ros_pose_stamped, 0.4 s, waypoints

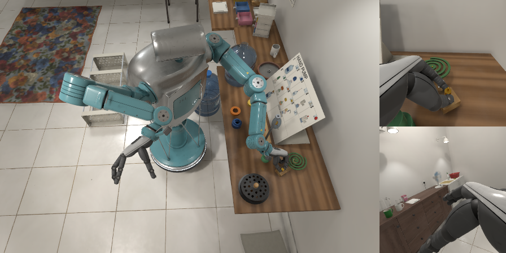R 392 -474 426, 64 -57 -51, -53 -81 24, 96, tips 15 -12 123, 21 106 124, 4 106 125. L 727 88 38, 60 -23 -77, -36 -93 -1, 4, tips 15 -31 124, 17 -55 125, 6 -44 69. Base. Camera 701 -508 1153, -37 35 -86, 72 70 -3
right_pose: {position: {x: 0.3916, y: -0.4743, z: 0.4260}, orientation: {x: 0.849, y: -0.191, z: 0.433, w: 0.237}}
right_gripper: {position: 0.0960}
right_thumb: {thumb_x: 0.0150, thumb_y: -0.0120, thumb_z: 0.1231}
right_index: {index_x: 0.0212, index_y: 0.1056, index_z: 0.1243}
right_middle: {middle_x: 0.0040, middle_y: 0.1063, middle_z: 0.1253}
left_pose: {position: {x: 0.7269, y: 0.0884, z: 0.0382}, orientation: {x: 0.924, y: -0.173, z: 0.336, w: 0.060}}
left_gripper: {position: 0.0036}
left_thumb: {thumb_x: 0.0153, thumb_y: -0.0310, thumb_z: 0.1239}
left_index: {index_x: 0.0168, index_y: -0.0550, index_z: 0.1251}
left_middle: {middle_x: 0.0064, middle_y: -0.0442, middle_z: 0.0687}
base: {forward: 0.0000, left: 0.0000, turn_left: 0.000}

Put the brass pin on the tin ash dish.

right_pose: {position: {x: 0.3913, y: -0.4743, z: 0.4262}, orientation: {x: 0.849, y: -0.191, z: 0.433, w: 0.237}}
left_pose: {position: {x: 0.7289, y: 0.0911, z: 0.0962}, orientation: {x: 0.922, y: -0.179, z: 0.337, w: 0.062}}
left_gripper: {position: 0.0000}
left_thumb: {thumb_x: 0.0161, thumb_y: -0.0407, thumb_z: 0.1213}
left_index: {index_x: 0.0181, index_y: -0.0459, index_z: 0.1219}
left_middle: {middle_x: 0.0064, middle_y: -0.0442, middle_z: 0.0652}
base: {forward: 0.0001, left: 0.0000, turn_left: 0.000}
